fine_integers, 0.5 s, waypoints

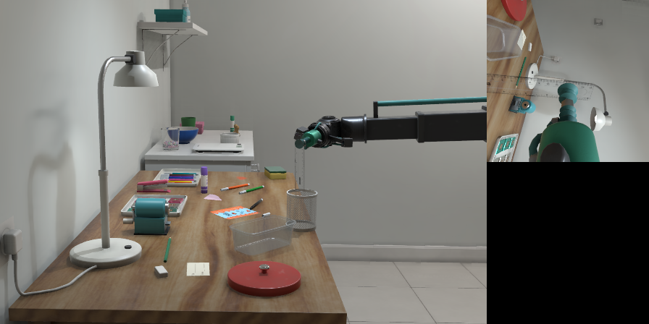R 628 611 231, -24 97 -9, -35 0 94, 0. Camera -283 1708 451, 70 -69 -19, -70 -71 1
62799,61070,23122,-6579,21638,20707,0

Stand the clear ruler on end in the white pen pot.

62885,61103,16393,-6587,21639,20701,0
